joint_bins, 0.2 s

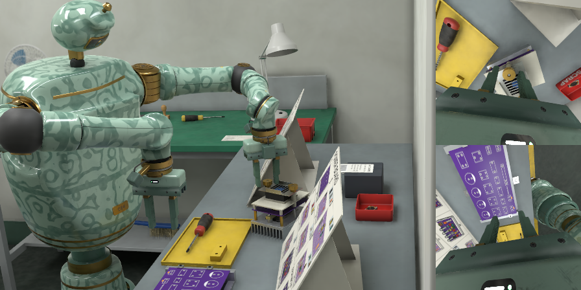R joints 112 36 -110 115 -110 90 -60, 421 -141 174, -1 -1 -100, -95 -32 1, 42. L joints 87 60 -88 113 116 -105 -137, 435 287 129, -1 1 -100, 69 73 0, 40. Torso joints 334. Base. Camera 1336 -1172 754, -56 78 -29, 82 56 -8

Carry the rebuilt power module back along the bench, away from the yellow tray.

128 128 128 128 128 128 128 98 141 129 129 131 145 115 137 93 128 128 128 128
